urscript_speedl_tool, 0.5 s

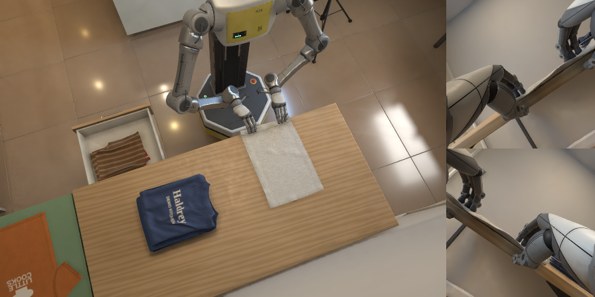R 163 1657 692, 35 60 -72, 28 -80 -53, 27, tips 15 30 134, 25 73 135, 6 73 135, -12 72 132. L 315 1658 748, 18 60 -78, -12 80 59, 27, tips 15 -30 134, 25 -74 136, 7 -74 136, -11 -72 132. Base. Camera 2459, 0 94 33, 100 0 0

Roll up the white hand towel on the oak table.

speedl(in_tool([0.001, 0.004, -0.010, -0.07, -0.01, -0.01]), a=5) # right
rq_move(214) # right
set_thumb([0.000, 0.007, 0.000]) # right
set_index([0.000, -0.008, 0.000]) # right
set_middle([0.000, -0.008, 0.000]) # right
set_ring([0.000, -0.010, 0.000]) # right
speedl(in_tool([0.001, -0.003, -0.010, 0.08, 0.00, 0.00]), a=5) # left
rq_move(215) # left
set_thumb([0.000, -0.007, 0.001]) # left
set_index([0.000, 0.010, 0.000]) # left
set_middle([0.000, 0.011, 0.001]) # left
set_ring([0.000, 0.011, 0.000]) # left
set_base([0.000, 0.000, 0.000])
